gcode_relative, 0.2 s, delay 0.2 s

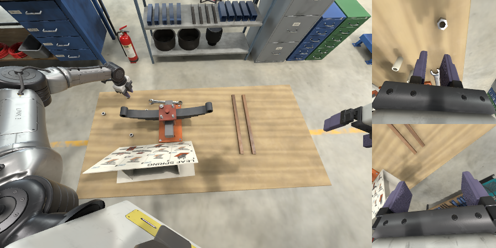R 530 -330 1237, 0 0 -100, 0 -100 0, 94. L 479 565 911, 0 0 -100, 99 14 0, 27. Base. Camera 211 26 1595, 33 17 -93, 46 -89 0

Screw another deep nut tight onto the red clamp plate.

T2 G91 G1 X1.0 Y12.6 Z-7.0 A0.2 B-0.3 C5.6 S26.6
